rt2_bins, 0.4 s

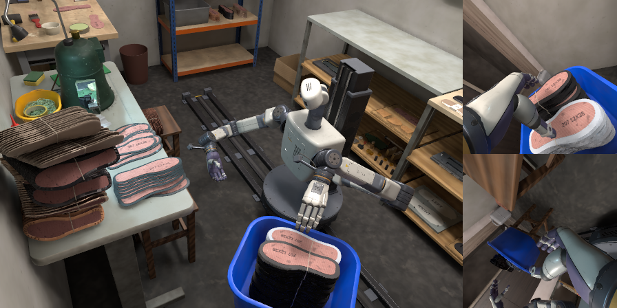R 519 -24 529, -3 95 31, 11 31 -94, 47, tips 15 16 124, 21 78 125, 4 77 125, -12 78 122, -27 80 110. L 422 500 761, 23 21 -95, -71 -64 -31, 96, tips 15 16 121, 21 -110 122, 4 -110 123, -13 -111 120, -28 -108 100. Base. Camera 1005 1096 1706, -33 -68 -65, -92 39 6

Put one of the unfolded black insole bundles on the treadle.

0 128 128 128 128 128 128 130 128 128 128 128 128 128 128 128 128 128 128 128 128 128 128 128 128 128 128 128 128 0 128 128 128 128 128 128 128 128 128 128 128 128 128 128 128 124 165 138
